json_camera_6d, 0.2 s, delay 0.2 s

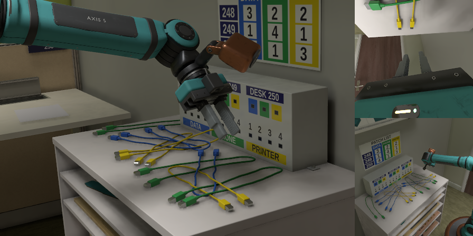R 101 25 1078, 47 83 -30, 74 -19 64, 26. Camera 436, -6 -97 -24
{"arm": {"position": [0.101, 0.025, 1.078], "rotation": [-0.474, 0.526, 0.706, 0.742, -0.193, 0.642], "gripper": 0.026}}

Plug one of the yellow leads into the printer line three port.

{"arm": {"position": [0.122, 0.106, 1.100], "rotation": [-0.270, 0.589, 0.761, 0.888, -0.154, 0.434], "gripper": 0.026}}
